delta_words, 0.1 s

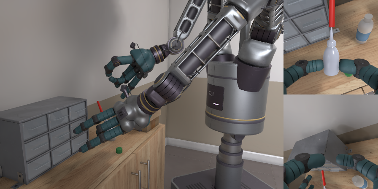R -158 139 1028, -90 42 -10, 18 59 79, 23, tips 0 -27 208, 37 161 210, 0 24 211, -37 164 206. L -134 348 846, -63 65 43, 66 16 73, 31, tips 0 32 208, 37 -130 229, 0 -27 210, -37 -131 229. Camera 442, 0 21 98, 100 0 0

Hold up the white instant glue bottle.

R left 5 down 1 near 36 tipaway 5 ccw 7 tipleft 3 close 1t500499500i500505495m500499500r500500499 L left 3 up 3 away 20 tipaway 4 cw 1 tipleft 6 close 15t500498499i500500500m500504498r500500500
